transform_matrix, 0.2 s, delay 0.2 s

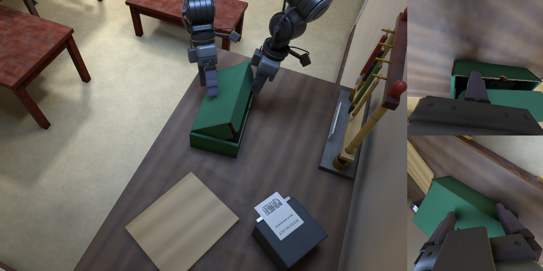R 332 -210 85, 51 -8 -86, -85 11 -52, 94. L 383 -82 81, 1 -26 -96, 80 -58 17, 0. Base. Camera 895 -438 760, -51 19 -84, 35 94 0
right matrix: -0.135 -0.848 0.512 0.332 -0.991 0.112 -0.075 -0.210 0.006 -0.518 -0.855 0.085; gripper: 0.094
left matrix: 0.600 0.800 0.012 0.383 0.773 -0.576 -0.265 -0.082 -0.205 0.168 -0.964 0.081; gripper: 0.000
base: 0.000 0.000 0.000

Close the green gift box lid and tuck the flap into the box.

right matrix: -0.143 -0.859 0.491 0.333 -0.990 0.124 -0.071 -0.208 0.000 -0.496 -0.868 0.064
left matrix: 0.601 0.799 0.008 0.384 0.771 -0.578 -0.267 -0.081 -0.209 0.167 -0.964 0.082
